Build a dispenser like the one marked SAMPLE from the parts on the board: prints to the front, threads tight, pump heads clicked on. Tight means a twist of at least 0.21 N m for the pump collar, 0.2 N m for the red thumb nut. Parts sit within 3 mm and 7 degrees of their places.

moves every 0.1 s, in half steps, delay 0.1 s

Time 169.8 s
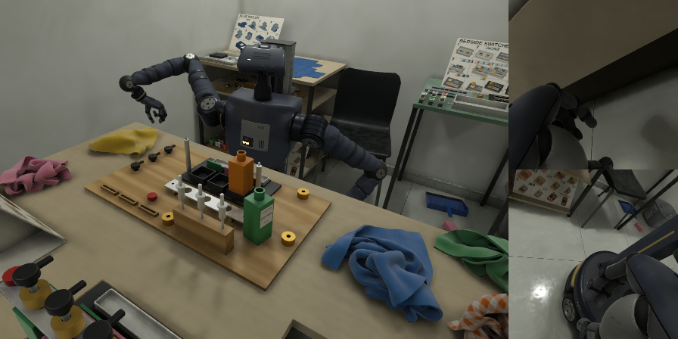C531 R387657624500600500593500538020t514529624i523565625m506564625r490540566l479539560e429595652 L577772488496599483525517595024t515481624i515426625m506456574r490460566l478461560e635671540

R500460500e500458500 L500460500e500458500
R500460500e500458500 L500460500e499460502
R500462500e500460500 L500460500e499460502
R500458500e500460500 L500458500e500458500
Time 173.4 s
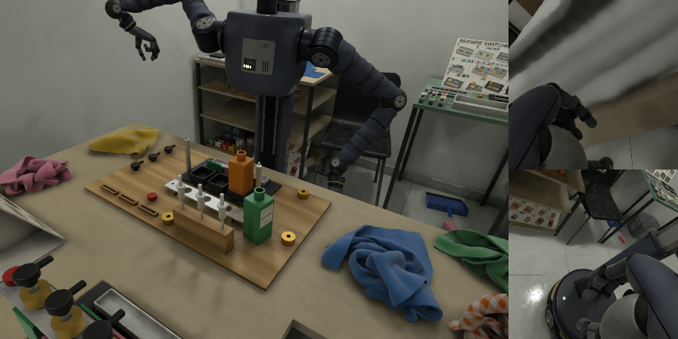C531 R387583624500600500593500538020t514529624i523565625m506564625r490540566l479539560e428518652 L577698488496599483525517595024t515481624i515426625m506456574r490460566l478461560e634595541

hold
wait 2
B500500501
B500500506
B500500513
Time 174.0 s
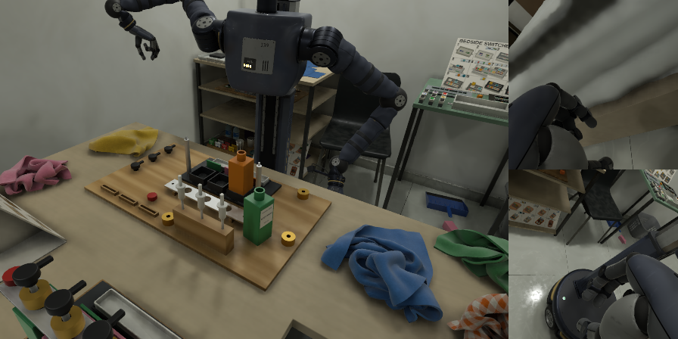C531 R387582624500600500593500538020t514529624i523565625m506564625r490540566l479539560e428518652 L577697488496599483525517595024t515481624i515426625m506456574r490460566l478461560e634594541

B500500520
B500500527
R501500498 B500500534
L502500501 B500500541
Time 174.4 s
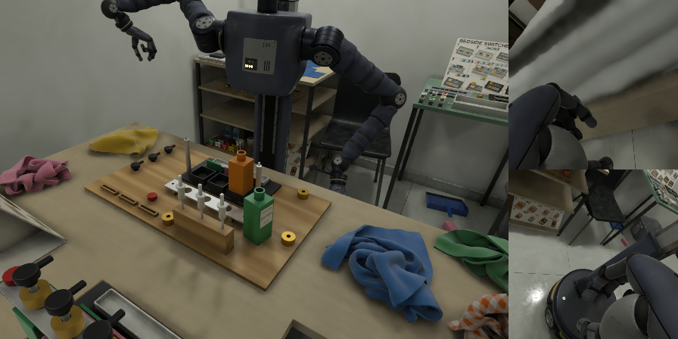C531 R385582619500600500591500542020t514529624i523565625m506564625r490540566l479539560e424518647 L581697490497599483521517596024t515481624i515426625m506456574r490460566l478461560e636594547

R499500498500498500500 B500500547
B500500553
B500500558
B500500563
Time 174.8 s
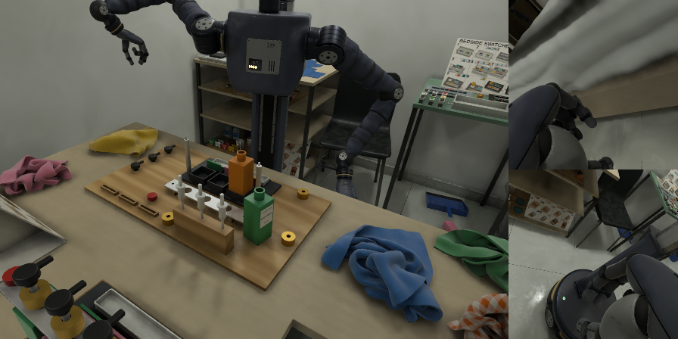C531 R380582598500600499583500555020t514529624i523565625m506564625r490540566l479539560e416518633 L593697501500599483506517598024t515481624i515426625m506456574r490460566l478461560e639594564

B500500568
R501498498 B500500572
B500500576
L499500502 B500500579
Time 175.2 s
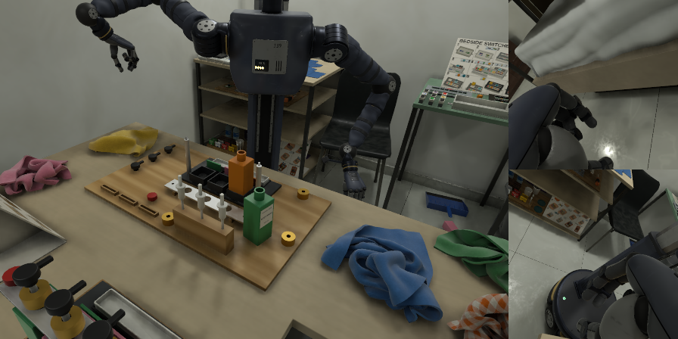C531 R379582570500600500571500571020t514529624i523565625m506564625r490540566l479539560e407518612 L607697517503599483487517598024t515481624i515426625m506456574r490460566l478461560e640594588

B500500581
B500500583
B500500585
B500500587
